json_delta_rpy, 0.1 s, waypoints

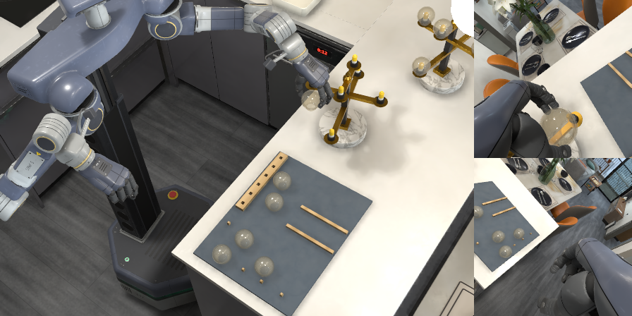R 343 -372 411, 0 0 -100, 99 15 0, 24, tips 15 20 125, 15 74 126, 6 44 75, -10 40 66, -21 40 59. L 587 197 297, 0 0 -100, -100 9 0, 54, tips 15 -11 124, 24 -80 125, 7 -80 125, -10 -42 56, -22 -42 51. Base. Camera 1058 -888 1614, -34 49 -80, 87 49 -8

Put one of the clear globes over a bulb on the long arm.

{"right": {"position": {"x": -0.3, "y": -0.2, "z": 0.0}, "thumb": {"thumb_x": 0.7, "thumb_y": 0.5, "thumb_z": -0.2}, "index": {"index_x": -0.9, "index_y": 0.0, "index_z": 0.0}, "middle": {"middle_x": 0.0, "middle_y": 0.0, "middle_z": 0.1}, "ring": {"ring_x": -0.1, "ring_y": -0.6, "ring_z": -0.1}, "little": {"little_x": 0.3, "little_y": 0.0, "little_z": 0.0}}, "left": {"position": {"x": 6.7, "y": 66.9, "z": 38.9}, "rotation": {"roll": -0.4, "pitch": 0.0, "yaw": -1.6}, "grip": 0.41, "thumb": {"thumb_x": 0.7, "thumb_y": -15.1, "thumb_z": -2.1}, "index": {"index_x": -1.4, "index_y": 7.3, "index_z": -0.7}, "middle": {"middle_x": -0.2, "middle_y": 8.2, "middle_z": -1.7}, "ring": {"ring_x": 0.2, "ring_y": 0.1, "ring_z": 0.2}, "little": {"little_x": 1.1, "little_y": 1.8, "little_z": 1.4}}, "base": {"forward": 0.0, "left": 0.1, "turn_left": 0.0}}
